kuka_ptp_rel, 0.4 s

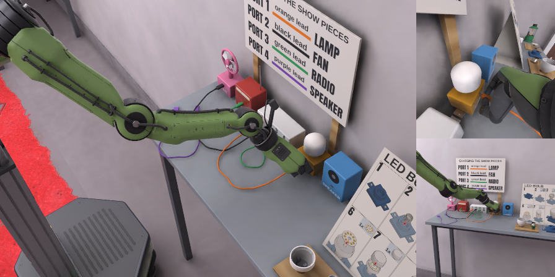R joints 27 35 46 -45 89, 571 -583 24, 45 4 -89, 4 -100 -3, 0, tips 18 35 106, 19 56 108, 7 45 63, -10 43 56. Torso joints 824. Base. Camera -77 -1203 1127, 34 58 -74, 81 -58 -8

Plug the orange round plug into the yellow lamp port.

PTP_REL {A1 0.21, A2 -0.08, A3 -0.28, A4 0.07, A5 -0.11}
GRIP(0.0)
SET_thumb({thumb_x -0.6, thumb_y 3.2, thumb_z -2.0})
SET_index({index_x -0.1, index_y -2.8, index_z -2.9})
